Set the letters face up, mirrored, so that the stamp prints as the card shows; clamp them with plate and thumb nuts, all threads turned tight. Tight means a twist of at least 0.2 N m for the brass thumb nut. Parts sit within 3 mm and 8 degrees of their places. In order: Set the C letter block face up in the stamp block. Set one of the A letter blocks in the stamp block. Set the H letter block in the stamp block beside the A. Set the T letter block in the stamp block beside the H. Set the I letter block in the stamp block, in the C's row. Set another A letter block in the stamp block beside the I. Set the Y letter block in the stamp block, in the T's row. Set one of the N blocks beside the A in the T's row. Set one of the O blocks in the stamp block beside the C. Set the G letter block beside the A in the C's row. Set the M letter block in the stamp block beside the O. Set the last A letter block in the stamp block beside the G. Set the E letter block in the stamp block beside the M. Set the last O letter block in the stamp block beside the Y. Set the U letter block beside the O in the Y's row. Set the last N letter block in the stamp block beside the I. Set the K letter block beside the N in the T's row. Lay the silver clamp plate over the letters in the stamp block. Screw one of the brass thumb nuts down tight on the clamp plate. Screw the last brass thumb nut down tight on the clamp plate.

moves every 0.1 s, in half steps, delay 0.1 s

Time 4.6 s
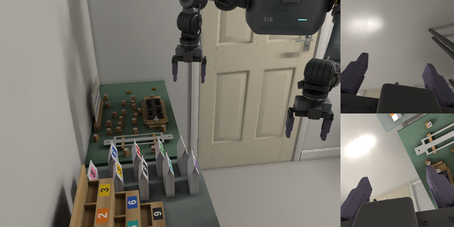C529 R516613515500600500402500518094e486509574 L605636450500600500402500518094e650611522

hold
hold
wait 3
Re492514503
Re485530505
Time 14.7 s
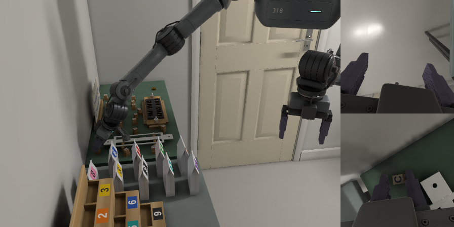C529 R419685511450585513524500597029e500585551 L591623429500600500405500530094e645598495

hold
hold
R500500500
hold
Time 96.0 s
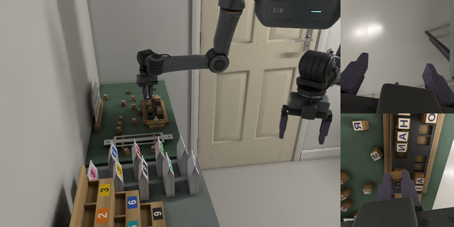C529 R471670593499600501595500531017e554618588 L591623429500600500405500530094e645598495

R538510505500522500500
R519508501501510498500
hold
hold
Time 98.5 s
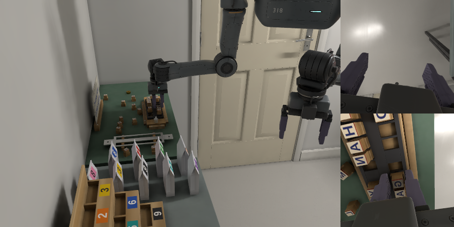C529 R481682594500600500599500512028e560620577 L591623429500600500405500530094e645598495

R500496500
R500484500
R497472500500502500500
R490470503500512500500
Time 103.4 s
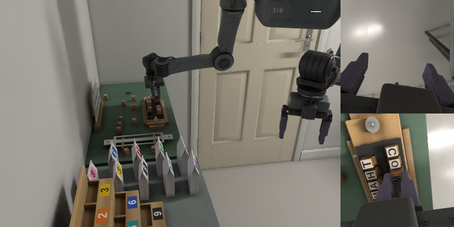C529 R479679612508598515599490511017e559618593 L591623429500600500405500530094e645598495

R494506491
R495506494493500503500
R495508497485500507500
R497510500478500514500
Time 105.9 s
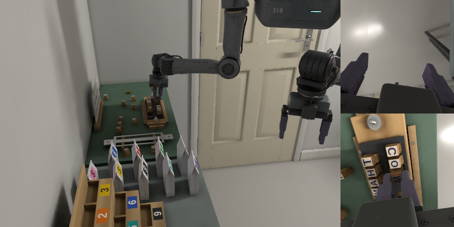C529 R479679611488599508598511514017e564620571 L591623429500600500405500530094e645598495

R505506496496500495500
R501508498490500490500
R498510503481500482500
R494508505478500479500
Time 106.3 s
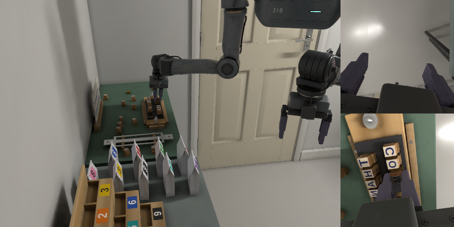C529 R480681611493600504599507513017e563620572 L591623429500600500405500530094e645598495

R493502507485500487500
hold
hold
hold
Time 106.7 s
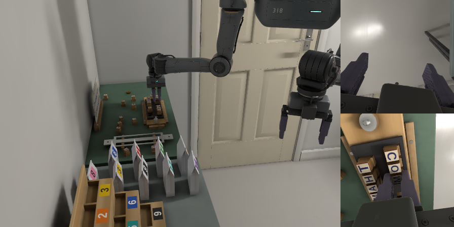C529 R479681611501600494599499513017e556620576 L591623429500600500405500530094e645598495

hold
R499500502
R499500502502500501511
hold
R499500502500500500500
hold
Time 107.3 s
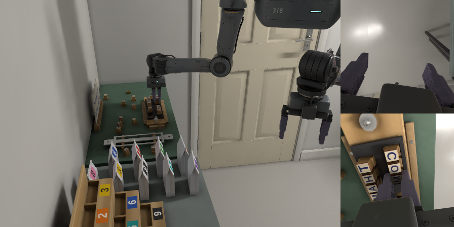C529 R479682611501600495599500513017e556620576 L591623429500600500405500530094e645598495

hold
hold
R501492498
R501474498
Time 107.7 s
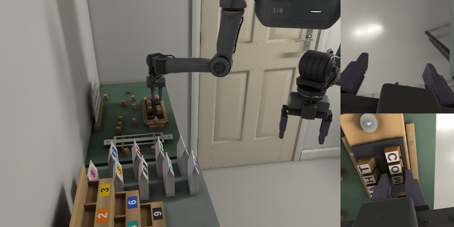C529 R479681612501600495599500513028e556620576 L591623429500600500405500530094e645598495

R493468493500498500500
R481476479500494500500
R464484457502488501500
R448492436502482501500
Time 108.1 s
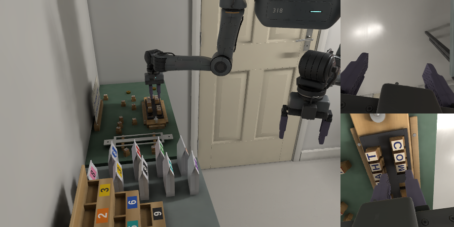C529 R477676609501600495599500515028e556620580 L591623429500600500405500530094e645598495

R435498422503478500500
R429502417502476501500
R430504418502476501500
R432506417502476501500
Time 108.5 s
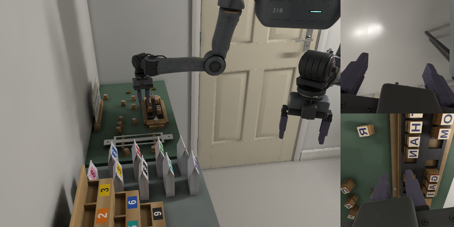C529 R462676591501600497595500532028e548618579 L591623429500600500405500530094e645598495

R432508417502476501500
R430512416502476501500
R434514421502476504500
R439516427502478504500
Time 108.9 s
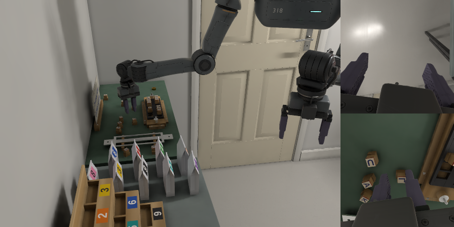C529 R446678573501600499587499549028e534615572 L591623429500600500405500530094e645598495

R451518441502484501500
R465516460499490502500
R481514479499494502500
R496508492
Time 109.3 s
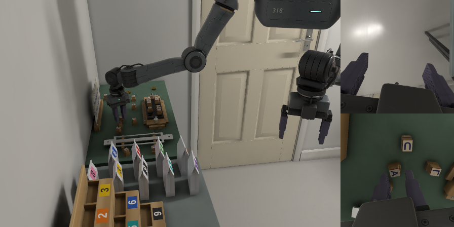C529 R437681562500600500581500559028e524609565 L591623429500600500405500530094e645598495

hold
hold
hold
R500512500
R500524500500498500500
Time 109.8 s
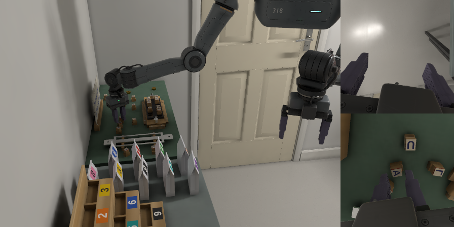C529 R437682561500600500581500559028e523608564 L591623429500600500405500530094e645598495

R498524499
R500518500500500500481
hold
R500502500
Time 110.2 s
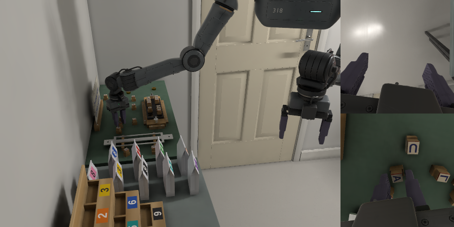C529 R437687561500600500580500560028e522608563 L591623429500600500405500530094e645598495

hold
hold
hold
R500498500
R500480500
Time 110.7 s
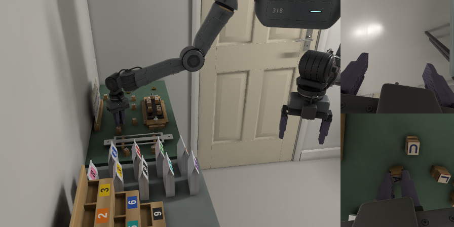C529 R436687561500600500580500560017e522607563 L591623429500600500405500530094e645598495

R500462500
R502454501500498500500
R505454503500492500500
R518464516500470500500
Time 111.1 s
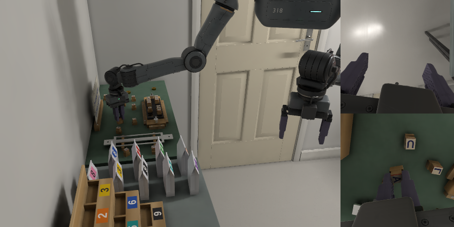C529 R437680561500600500580500560017e523609564 L591623429500600500405500530094e645598495

R534476529500446500500
R547484541501422498500
R555486547501406498500
R557488551498402499500
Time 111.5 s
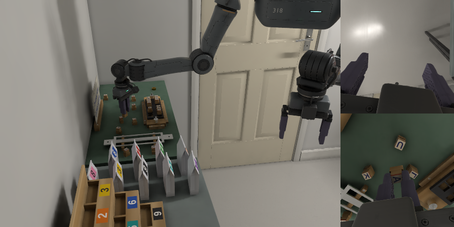C529 R443674567500600501551500586017e532614571 L591623429500600500405500530094e645598495

R559490552498402499500
R559492552500400500500
R560494550500398500500
R560494550500398500500
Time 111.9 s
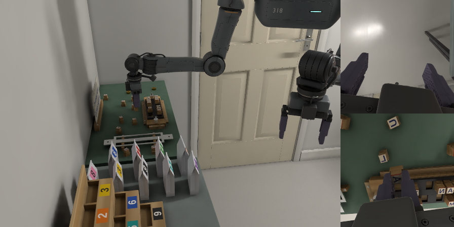C529 R456671578499600500478500598017e547618575 L591623429500600500405500530094e645598495

R558494549501400498500
R558496549501400498500
R557500551500402500500
R554502546500408500500
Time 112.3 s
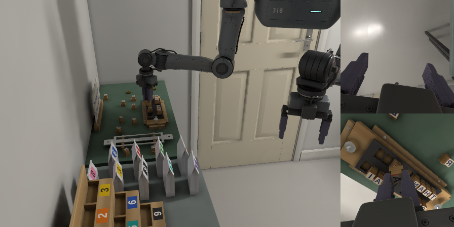C529 R469670589500600500416500554017e557620572 L591623429500600500405500530094e645598495

R548504539500416500500
R535508530500436500500
R522512521500460500500
R510508510500480500500
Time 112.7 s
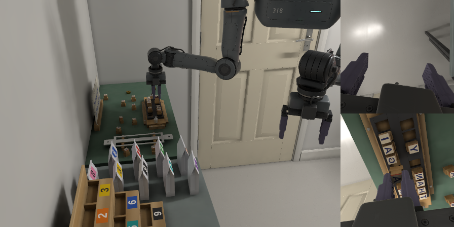C529 R480671598500600499400500496017e562620567 L591623429500600500405500530094e645598495

R503502502
hold
hold
R498522499490500490500
R498540499480500480500
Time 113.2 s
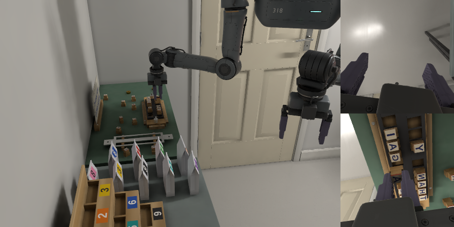C529 R481672599500600499401500487017e562620567 L591623429500600500405500530094e645598495

R496536499481500482500
R497524500487500488500
R497514505
R491506506
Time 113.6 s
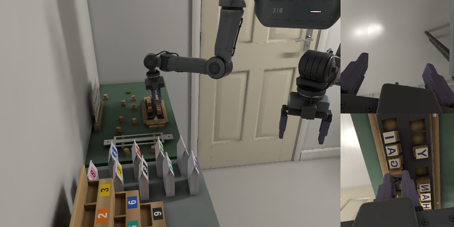C529 R481679599512598486401510486017e551619566 L591623429500600500405500530094e645598495

R494504505505500503500
R499506502510502510500
R501508498520502517500
R505508496524500522500
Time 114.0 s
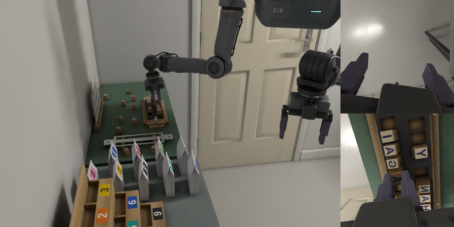C529 R480680599510599488401509487017e553619568 L591623429500600500405500530094e645598495

R505506496516500516500
hold
hold
hold
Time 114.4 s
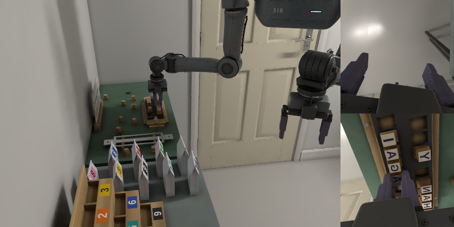C529 R481681599500600500401500488017e565620574 L591623429500600500405500530094e645598495

R501502498500500500511
hold
hold
hold
R500496500
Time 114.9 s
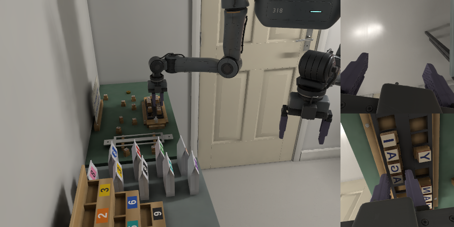C529 R481682599500600500401500488028e565620574 L591623429500600500405500530094e645598495

R500482500
R498470496
R493472483498496499500
R487480466498492499500
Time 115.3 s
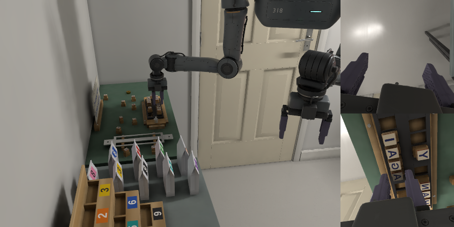C529 R481678598500600500401500487028e564620571 L591623429500600500405500530094e645598495

R479486440496486499500
R472492419494482498500
R467498405494480498500
R465500404496478499500
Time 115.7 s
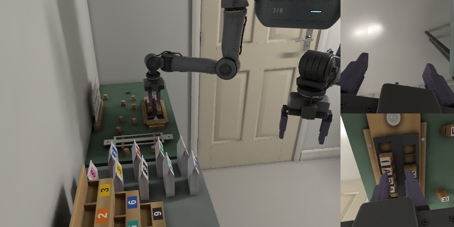C529 R476675586501600497402500478028e561620567 L591623429500600500405500530094e645598495

R466500402494478498500
R468502401494478498500
R466502400494478498500
R466504402492478497500
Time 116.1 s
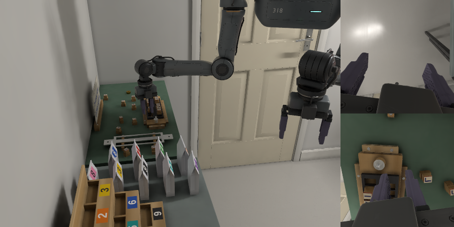C529 R469675564503600493408500462028e555619565 L591623429500600500405500530094e645598495

R466504402492478497500
R466506402494480498500
R466506402494480498500
R468506404494478498500
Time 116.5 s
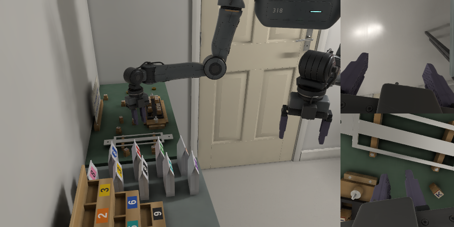C529 R462676543507599490415500447028e544617561 L591623429500600500405500530094e645598495

R466508402495478497500
R467510405495478497500
R469510412495480497500
R474512423495484497500
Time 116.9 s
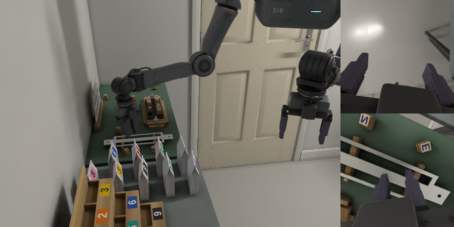C529 R455678524511599488424501435028e530611557 L591623429500600500405500530094e645598495

R482514443496488499500
R488514465496492499500
R496510485
hold
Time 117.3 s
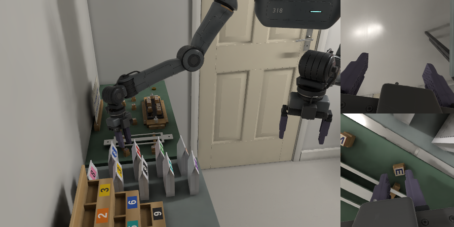C529 R450681508515598487432500426028e518603553 L591623429500600500405500530094e645598495

R500500500
hold
R500502500
R499512502
R500524503
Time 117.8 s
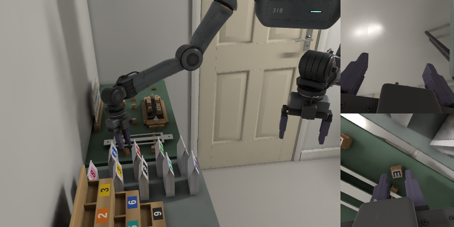C529 R450682508515598486433500426028e518603553 L591623429500600500405500530094e645598495

R499524502
R500518500500500500481
R500510500
hold
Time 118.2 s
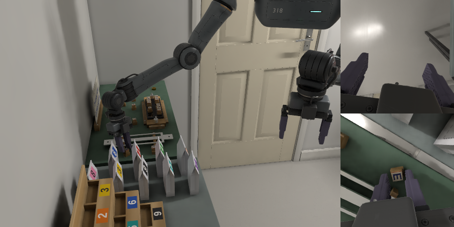C529 R450686508515598486432500426028e516601553 L591623429500600500405500530094e645598495

hold
hold
hold
R500496500
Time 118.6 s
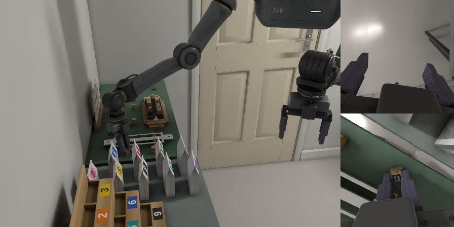C529 R450687508515598486432500426017e515601553 L591623429500600500405500530094e645598495

R500480500
R500466500500502500500
R501462506500508500500
R505466513500518500500
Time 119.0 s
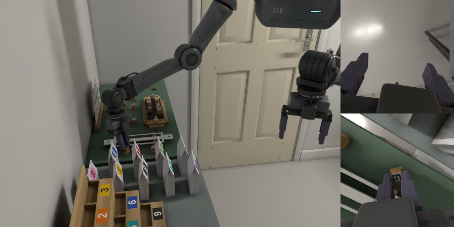C529 R450683508514598486432499427017e517603553 L591623429500600500405500530094e645598495

R512474535501542498500
R517482559501568498500
R523486575500586500500
R524488583500596500500
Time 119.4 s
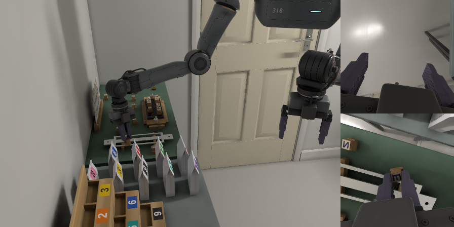C529 R452676515510598482413500451017e529610554 L591623429500600500405500530094e645598495

R523490585501600498500
R522490587501600498500
R522490587500598500500
R523492588500598500500
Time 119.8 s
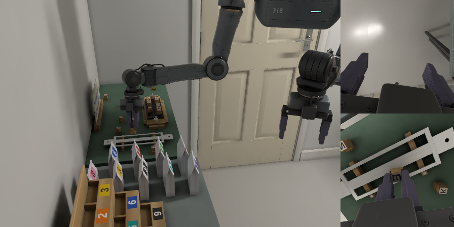C529 R457674534495598480403500524017e549617558 L591623429500600500405500530094e645598495

R523492588501598498500
R523492588503598500500
R524494591502600501500
R525496592500598500500
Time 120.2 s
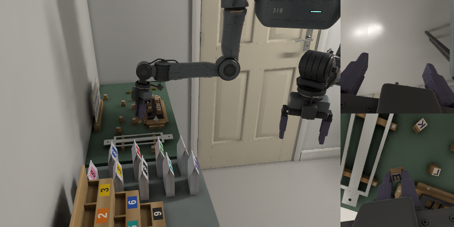C529 R462672554483598489446500584017e562620566 L591623429500600500405500530094e645598495

R527496590500598500500
R527494590500598500500
R528496591501598498500
R529496590501600498500
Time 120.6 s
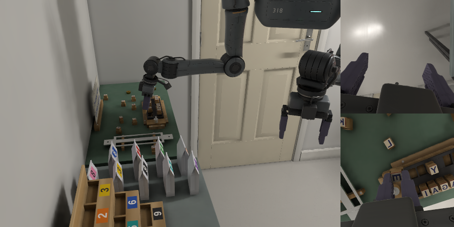C529 R468671574480598504518500598017e568620578 L591623429500600500405500530094e645598495

R529498590500600500500e484492564
R531500588500598500500e480490559
R529502580500590500500e479488557
R527504573501580498500e482488546
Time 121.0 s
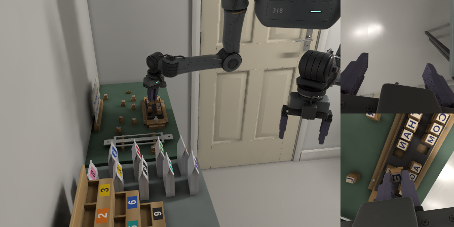C529 R475670593488598516581500559017e566618592 L591623429500600500405500530094e645598495

R519506553500560497500e487492528
R513508534500540500500e491496513
R507506517500520500500e495500504
R501502506500506500500
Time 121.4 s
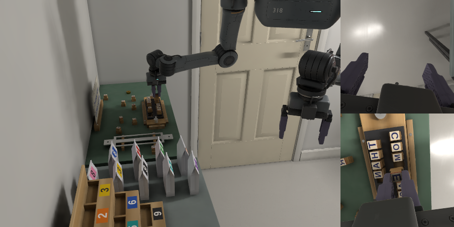C529 R479671606497598520599500515017e563616599 L591623429500600500405500530094e645598495

hold
hold
R501522498512500511500
R500542497523500519500
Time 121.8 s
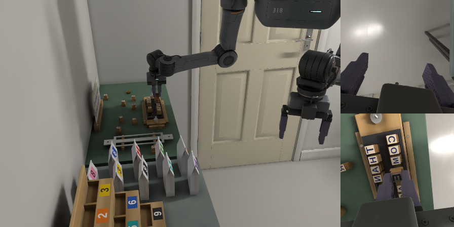C529 R479672607498598520599500512017e563616599 L591623429500600500405500530094e645598495

R505540493520498517500
R502526497513498512500
R505514496507500507500
R507508493
